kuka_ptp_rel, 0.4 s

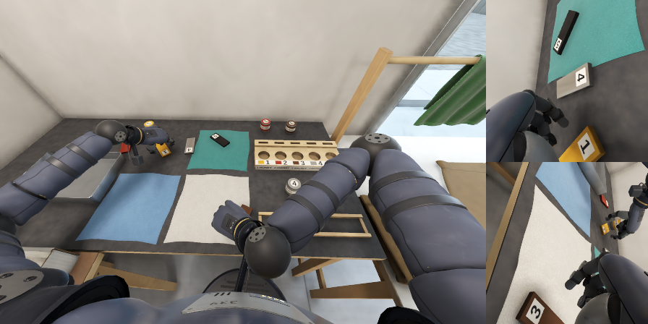R joints 81 9 -106 142 -153 91 -122, 291 47 921, 40 -15 -91, 36 93 1, 38, tips 15 10 125, 16 83 126, 6 44 74, -10 40 66, -22 39 59. L joints 35 65 -36 97 67 -50 -33, 587 391 901, 31 28 -91, -68 73 0, 37, tips 15 -11 125, 15 -83 125, 6 -44 75, -10 -40 67, -21 -39 60. Torso joints 685. Base. Head 5 50. Camera 127 7 1392, 64 6 -77, 9 -100 0

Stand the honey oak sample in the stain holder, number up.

R: GRIP(38.6)
L: PTP_REL {A1 -1.32, A2 -0.83, A3 -0.60, A4 -0.98, A5 -1.06, A6 1.90, A7 -0.25}
L: GRIP(38.1)
L: SET_index({index_x 0.1, index_y 0.2, index_z 1.1})
